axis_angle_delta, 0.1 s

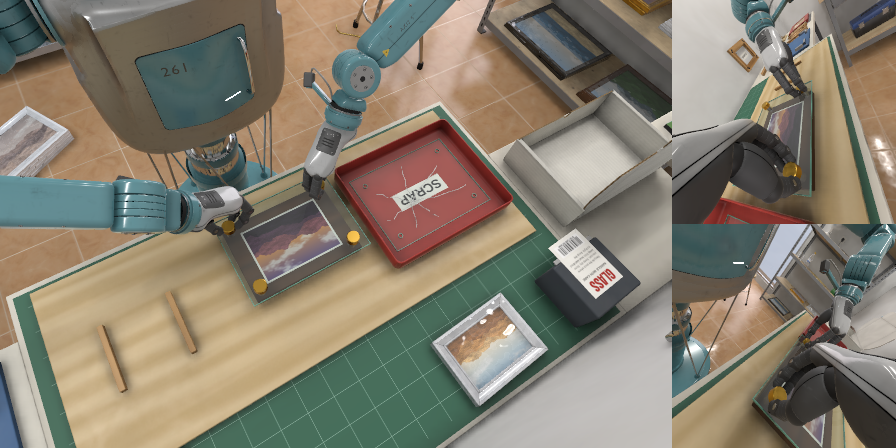R 396 -83 63, 1 -1 -100, -10 99 -1, 16, tips 14 32 124, 24 63 125, 6 65 125. L 397 111 63, 0 1 -100, -60 80 1, 16, tips 16 -31 124, 24 -62 126, 6 -62 125. Base. Camera 770 -123 768, -36 28 -89, 51 86 6

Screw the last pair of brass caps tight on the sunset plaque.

right position: 0.1 0.0 0.0; rotation: 0.05 0.00 -1.00 9.1; gripper: 0.1; thumb: 0.3 1.6 -0.5; index: -0.2 -0.9 -0.3; middle: 0.0 -0.8 -0.3
left position: -0.1 0.0 -0.1; rotation: -0.03 -0.01 -1.00 9.0; gripper: 0.1; thumb: 0.2 -1.8 -0.5; index: -0.2 1.2 -0.4; middle: 0.0 0.6 -0.2
base: 0.0 0.0 0.0
